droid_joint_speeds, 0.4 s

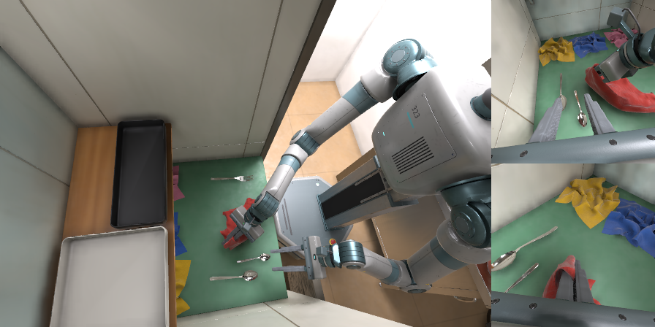R joints 27 -5 -49 82 5 -65 19, 644 171 846, 54 35 -76, 55 -83 1, 2. L joints -15 19 -7 141 5 -73 16, 481 258 943, 77 -6 -64, -7 -100 0, 47. Torso joints 847. Base. Camera 696 257 1850, -16 -38 -91, -98 13 12

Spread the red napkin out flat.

[0.01, -0.01, 0.00, -0.02, 0.01, -0.01, -0.01, 0.85, 0.00, 0.00, 0.00, 0.00, 0.00, 0.00, 0.00, 0.63, 0.000, 0.000, 0.000, 0.000]
